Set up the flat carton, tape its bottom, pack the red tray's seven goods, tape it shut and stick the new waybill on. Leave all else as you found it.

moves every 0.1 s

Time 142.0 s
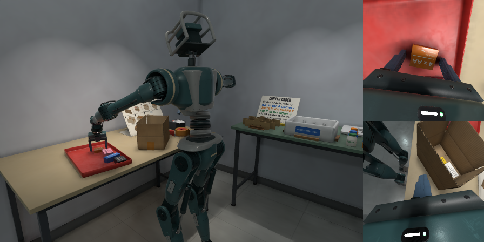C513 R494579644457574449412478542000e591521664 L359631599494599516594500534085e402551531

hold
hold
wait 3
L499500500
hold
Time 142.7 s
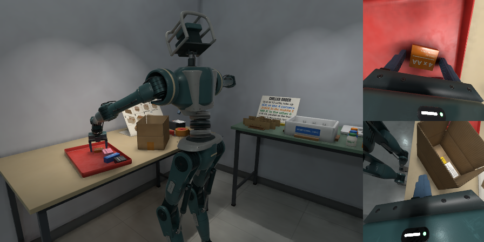C513 R494579644457574449412478542000e591521664 L359631599494599516594500534085e402552531

hold
hold
L500500500500500500463
hold
hold
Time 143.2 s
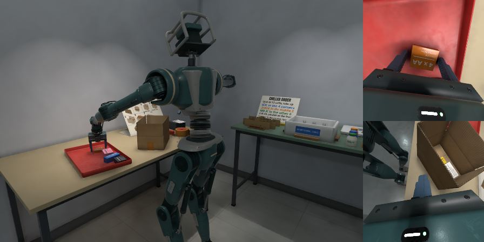C513 R494579644457574449412478542000e591521664 L359631599494599516594500534074e402552531

hold
hold
hold
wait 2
L500495500
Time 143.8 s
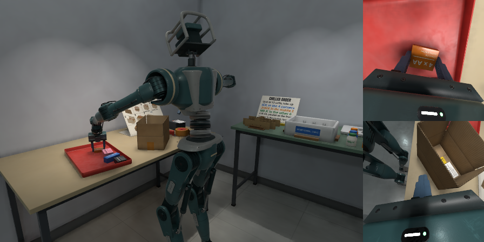C513 R494579644457574449412478542000e591521664 L359631599494599516594500534059e402552531

L500487500
L503475503501501499500
L511463508501502498500
L522456515501504497500
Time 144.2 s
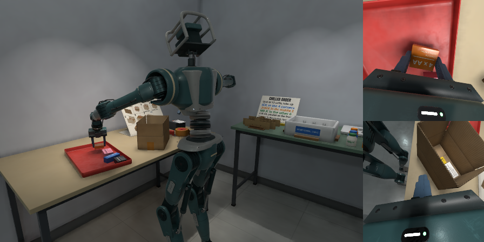C513 R494579644457574449412478542000e590521664 L361622600495598517595499533059e400548527

L536456521501507495500
L544458525501509493500
L547458527500510492500
L548457527499510493500
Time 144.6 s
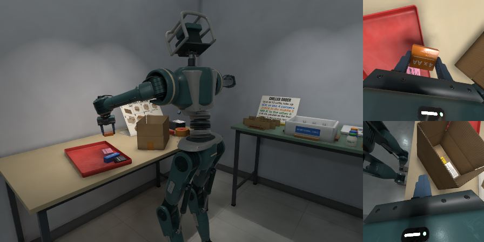C513 R494579644457574449412478542000e591521664 L378604609506598518597491521059e398542528

L549456528499510494500
L549458527500509495500
L550461526500508497500
L552465524500508500500
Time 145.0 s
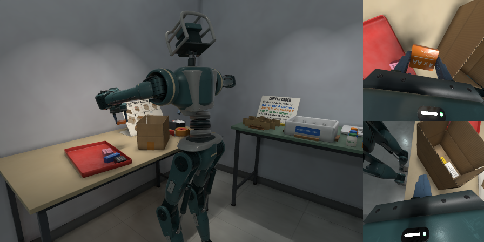C513 R494579644457574449412478542000e591521664 L399586620514598515599485508059e398536536

L556470523500508502500
L559478521500507504500
L560486519501506506500
L561492518502506507500
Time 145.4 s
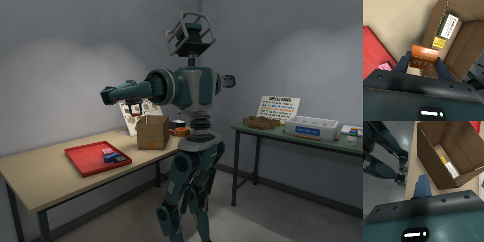C513 R494579644457574449412478542000e591521664 L424576628509599515600491498059e401532547

L562498517502506506500
L554501514502505505500
L539502510502503504500
L521502505501502502500
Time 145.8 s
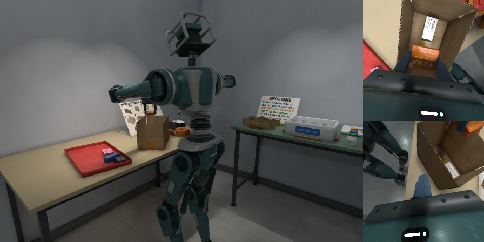C513 R494579644457574449412478542000e591521664 L446576634502599517600500491059e408532559

L509501502
hold
hold
hold
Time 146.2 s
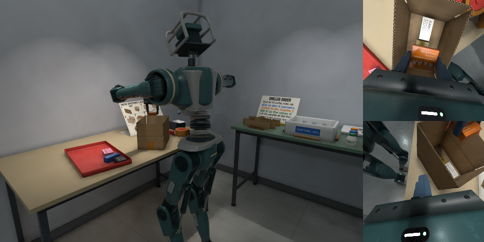C513 R494579644457574449412478542000e590521664 L449576634502599517599500489059e409532560

L500508500
L500520500
L501536500
L501547500
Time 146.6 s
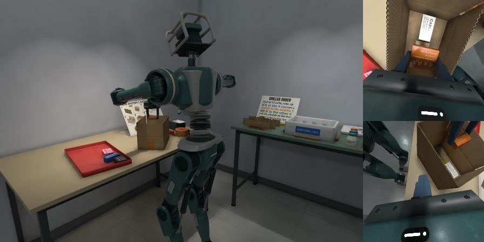C513 R494579644457574449412478542000e591521664 L449587634502599517599500490059e410536560

L500554499
L500555499
L500554499
L500551500
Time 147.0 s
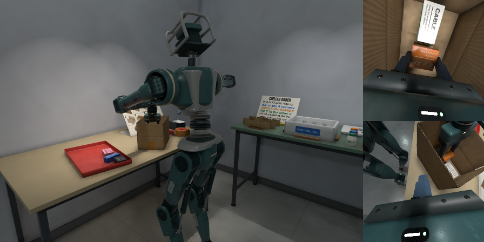C513 R494579644457574449412478542000e591521664 L449611634502599517599499490059e413547558

L500542500
L501532499
L500521499
L500513500500500501515
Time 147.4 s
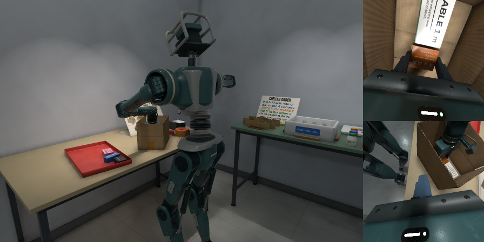C513 R494579644457574449412478542000e591521664 L449623634502598517599500490059e416554557

hold
L500501500500500500500
L500500500
L500500500
hold
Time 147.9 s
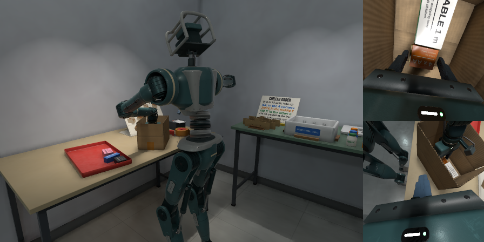C513 R494579644457574449412478542000e591521664 L449624634502599517599500490074e417554558

hold
hold
L500492500
L500481500
L500464500
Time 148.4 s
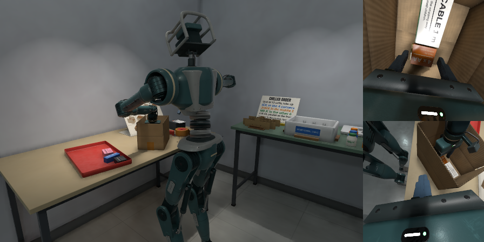C513 R494579644457574449412478542000e591521664 L449619634502599517599500490074e415553558

L500451500
L500441501
L500437501
L497437497499499499500
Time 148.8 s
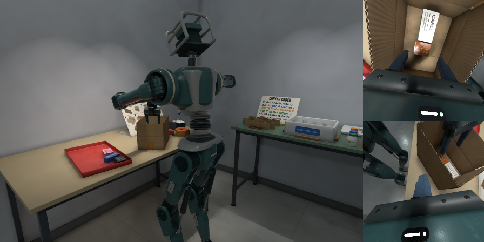C513 R494579644457574449412478542000e590521664 L449593634502598517599500490074e411542559

L492442492498498499533
L480455480495496497500
L469469467492494496500
L461482456490492494500
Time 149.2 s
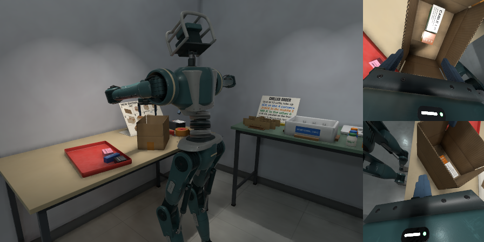C513 R494579644457574449412478542000e591521664 L439576624505599510600496497103e404532553

L459492450489491493500
L461504447490489492500
L463514447491487492500
L464522449492485494500
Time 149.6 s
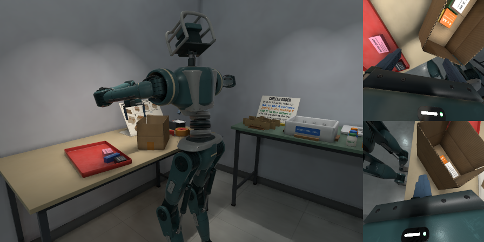C513 R494579644456574449412478542000e591521664 L422578602515599498598485515107e396533533

L466528451493483497500
L467533453495480500500
L467536454496478504500
L467538455497476507500
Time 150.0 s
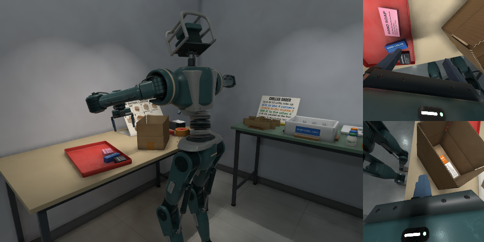C513 R494579644456574449412478542000e591521664 L407592583514599496589489545107e395537512

L468539457499475509500
L470539457500475509500
L473537458501476509500
L480528466501482507500
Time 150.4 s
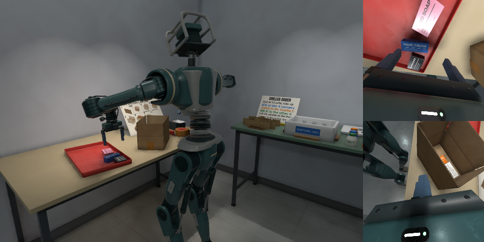C513 R494579644457574449412478542000e591521664 L395609565503600500568498574107e399539493

L488518477500489505500
L495508489500495502500
L498503497500498501500
hold
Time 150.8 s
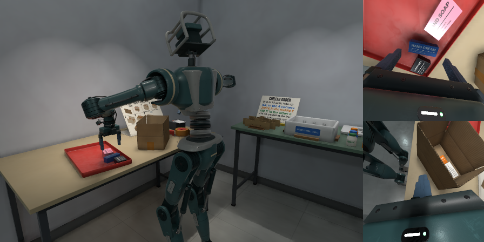C513 R494579644457574449412478542000e591521664 L392612561500600500562500578107e400539488

L500500500
L500501500
L500511500
L501523499500499500500
L501537499
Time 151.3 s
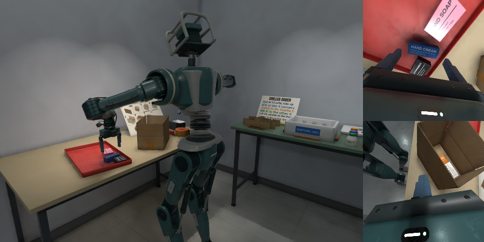C513 R494579644457574449412478542000e591521664 L393617561500600500562500579107e401541489

L500544499
L500537499
L500523500
L500511500
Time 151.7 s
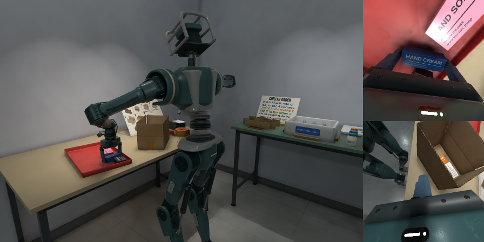C513 R494579644457574449412478542000e590521664 L393631561500600500561500579107e402547492

L500503500
hold
hold
L500500500500499500477
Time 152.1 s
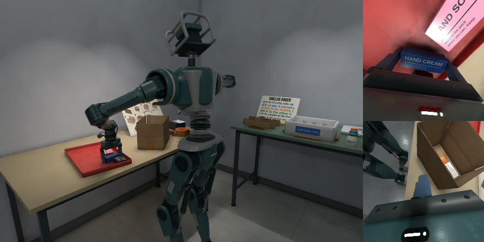C513 R494579644457574449412478542000e591521664 L393632561500600500561500579107e402547492

Le499497500
L500500500500500500500
hold
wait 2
L500499500
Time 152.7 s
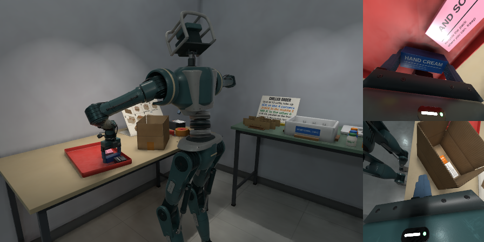C513 R494579644457574449412478542000e590521664 L393632561500600500561500579094e402547492

L500492500
L500483501
L501470507500501500500
L503461516501502499500
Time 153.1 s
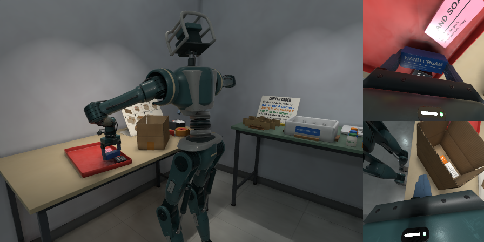C513 R494579644457574449412478542000e590521664 L393625562500600500562500579094e401544491

L505457529501504498500
L508458540501505498500
L509459546502506498500
L508458546502505499500
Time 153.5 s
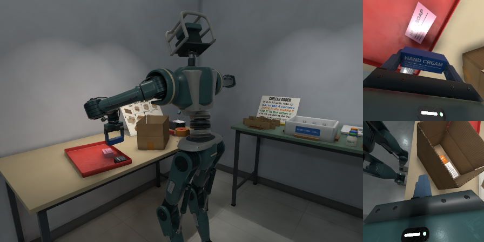C513 R494579644457574449412478542000e590521664 L396607577502600502567497574094e398542500

L508457546502505500500e491488538
L510457546502505500500
L513459545502505500500
L517460545502506501500
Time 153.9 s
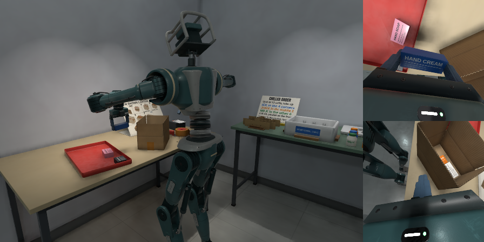C513 R494579644457574449412478542000e590521664 L401589596503600505572495569094e395537518

L524464544501509501500
L532469543500512501500
L540478540499516501500
L546486537498520501500
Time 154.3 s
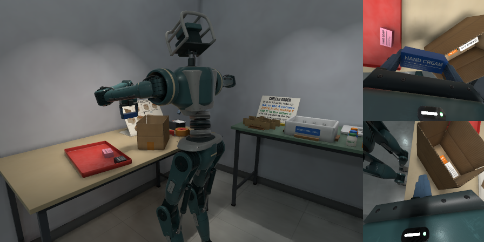C513 R494579644457574449412478542000e590521664 L414576614502600504583496555094e398532538

L550494533498524501500
L553499532498528501500
L554503531499531501500
L550504529499531501500
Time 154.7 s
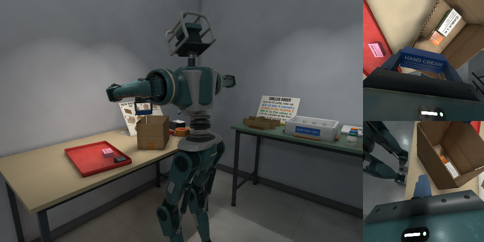C513 R494579644457574449412478542000e590521664 L437575627501600500598499518094e407530558

L538504522500526501500
L525503515500518500500
L512502508500509500500
hold
